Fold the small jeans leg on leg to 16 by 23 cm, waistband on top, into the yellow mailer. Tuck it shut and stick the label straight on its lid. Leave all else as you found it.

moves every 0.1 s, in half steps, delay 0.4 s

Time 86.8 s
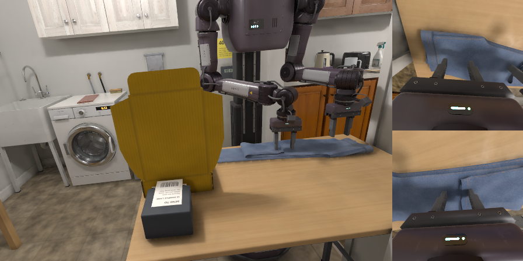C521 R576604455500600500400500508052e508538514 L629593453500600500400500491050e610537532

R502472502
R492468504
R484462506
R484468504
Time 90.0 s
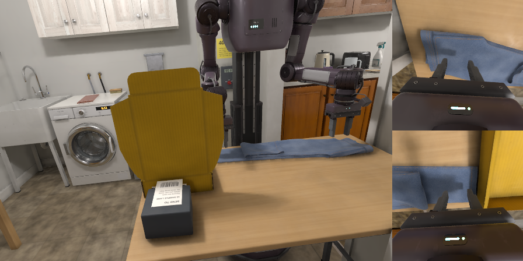C521 R508598457500600501400500491046e509531546 L629593453500600500400500491050e610537532

R498522502
R498522502
R498514502
R500504502
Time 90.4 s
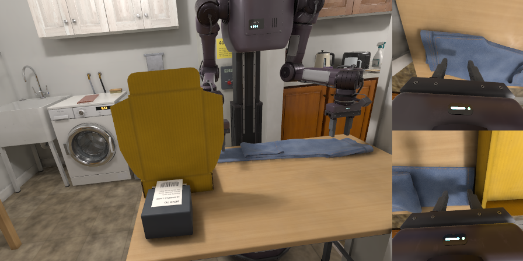C521 R506603457500600500400500490046e509532545 L629593453500600500400500491050e610537532

hold
hold
hold
R500500502
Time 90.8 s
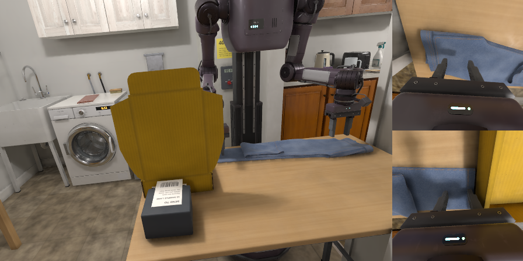C521 R505607457500600500400500490046e507532545 L629593453500600500400500491050e610537532

R500504502
R500506502
R500506500
R500504500
R500504502
hold
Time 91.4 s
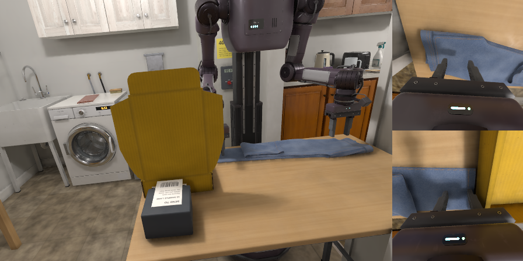C521 R505607457500600500400500490046e507532545 L629593453500600500400500491050e610537532

hold
hold
R500504502
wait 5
R502504502500500500494
hold
R504504502500500500490
R506504502500500498490
R506504504500500498490
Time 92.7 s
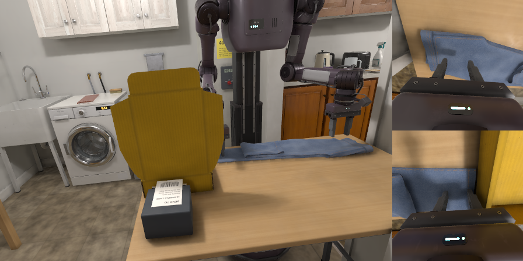C521 R505608457500600500400500490046e506532544 L629593453500600500400500491050e610537532

R506504504500500500494
R506504504500500500490
R504506504500500500497
R504506504500500500490
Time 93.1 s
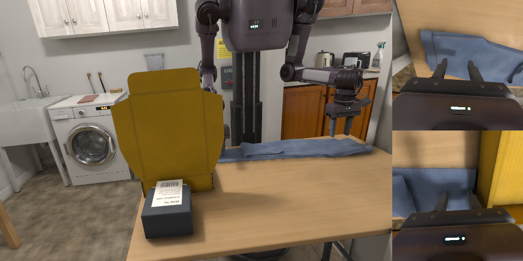C521 R506608457500600500400500490038e506532544 L629593453500600500400500491050e610537532

R506506504502500500490
R506506504502500500494
R508506504
R508504504500500498490
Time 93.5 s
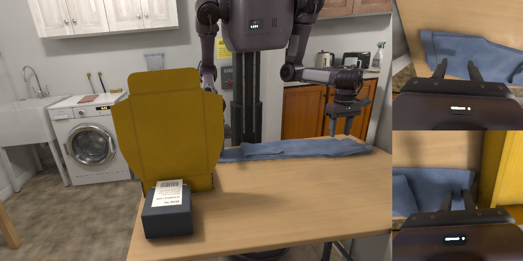C521 R507608457500600500400500490026e505532545 L629593453500600500400500491050e610537532

hold
R506504504500500500490
R508506504500500500490
R508506504500500500492
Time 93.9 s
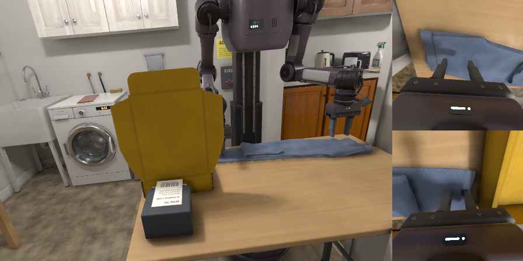C521 R508608457499600500400499490029e505532544 L629593453500600500400500491050e610537532

R508504506500500498491
R508506504500500498490
R506506504500500500494
R504506504502500500494
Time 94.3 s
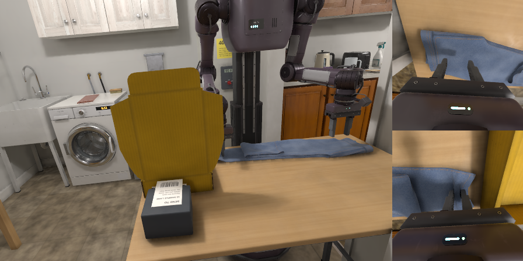C521 R509608457499600500400499490019e504532544 L629593453500600500400500491050e610537532

R502506504502500500494
R500506504500500500495
R500506504500500498495
R500506504500500498495
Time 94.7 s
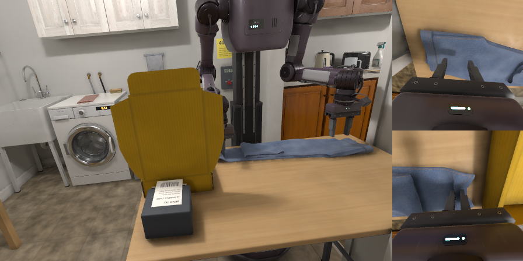C521 R510608457500600500400500490012e504532545 L629593453500600500400500491050e610537532

hold
hold
hold
hold
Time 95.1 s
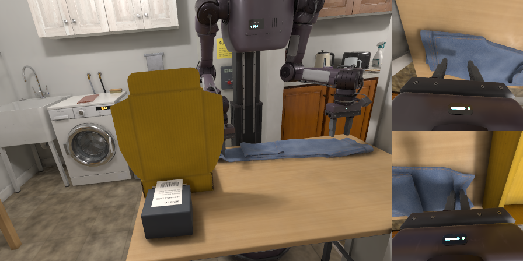C521 R510608457500600500400500490010e504532545 L629593453500600500400500491050e610537532

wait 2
R502488502
R504474504502500500500
R510464504502502500500
R518458504
R526454502500504500500
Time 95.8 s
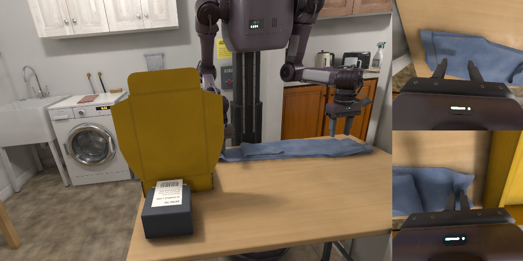C521 R510608457500600500400500490010e504532545 L629593453500600500400500491050e610537532

R532454502500504500500
R540458501500504500500
R546464501500506500500
R550472501500506500500
